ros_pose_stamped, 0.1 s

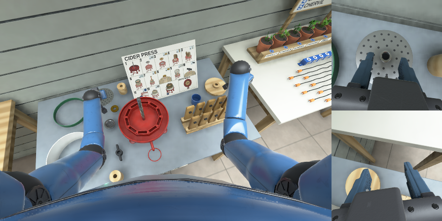R 648 -436 192, 41 -49 -77, -77 -64 0, 65. L 663 377 52, 60 19 -78, 29 -96 0, 50. Base. Camera 95 -2 870, 48 -2 -88, -3 -100 0
right_pose: {position: {x: 0.6485, y: -0.4358, z: 0.1916}, orientation: {x: 0.851, y: -0.397, z: 0.310, w: 0.145}}
right_gripper: {position: 0.0650}
left_pose: {position: {x: 0.6633, y: 0.3769, z: 0.0515}, orientation: {x: -0.932, y: -0.139, z: -0.331, w: 0.050}}
left_gripper: {position: 0.0496}
base: {forward: 0.0000, left: 0.0000, turn_left: 0.000}

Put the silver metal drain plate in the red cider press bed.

right_pose: {position: {x: 0.6488, y: -0.4357, z: 0.1912}, orientation: {x: 0.852, y: -0.397, z: 0.310, w: 0.145}}
left_pose: {position: {x: 0.6797, y: 0.3824, z: 0.0291}, orientation: {x: -0.932, y: -0.139, z: -0.331, w: 0.050}}
base: {forward: -0.0001, left: 0.0000, turn_left: 0.000}
